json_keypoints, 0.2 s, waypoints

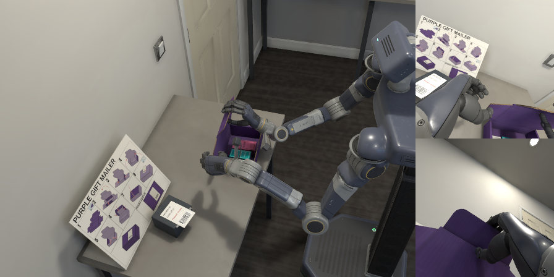R 632 -5 1105, 99 15 -5, 5 1 100, 39, tips 15 20 125, 21 76 125, 4 74 125, -12 75 122, -28 81 109. L 622 183 1082, 34 -77 -54, -91 -41 2, 30, tips 15 -24 124, 21 -70 126, 4 -69 126, -12 -70 122, -28 -72 109. Base. Camera 163 1187 2377, 29 -61 -74, -94 -33 -9
{"right": {"points": [513.7, -22.4, 1112.0, 630.6, -4.8, 1075.7, 633.8, -4.2, 1135.1], "thumb": [15.1, 20.4, 124.7], "index": [20.9, 75.6, 125.1], "middle": [4.1, 74.1, 125.2], "ring": [-12.0, 75.1, 121.6], "little": [-28.1, 80.6, 109.0]}, "left": {"points": [581.4, 275.4, 1145.8, 599.4, 172.3, 1082.0, 645.1, 193.0, 1081.2], "thumb": [14.9, -24.2, 124.5], "index": [20.7, -69.6, 125.5], "middle": [4.2, -69.1, 125.5], "ring": [-12.2, -70.4, 121.8], "little": [-28.0, -72.2, 109.1]}, "base": [0.0, 0.0, 0.000]}

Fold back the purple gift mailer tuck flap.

{"right": {"points": [505.1, -23.2, 1079.3, 626.3, -4.0, 1063.6, 619.3, -4.6, 1123.3], "thumb": [15.4, 18.9, 124.8], "index": [20.9, 73.5, 125.1], "middle": [4.1, 74.2, 125.3], "ring": [-12.1, 75.4, 121.6], "little": [-27.1, 72.6, 109.0]}, "left": {"points": [582.6, 275.6, 1145.4, 600.4, 172.4, 1081.6, 646.2, 193.1, 1080.7], "thumb": [15.1, -24.5, 124.6], "index": [20.7, -69.5, 125.5], "middle": [4.2, -68.5, 125.1], "ring": [-12.2, -70.3, 121.8], "little": [-27.8, -72.7, 109.0]}, "base": [0.1, 0.1, 0.000]}
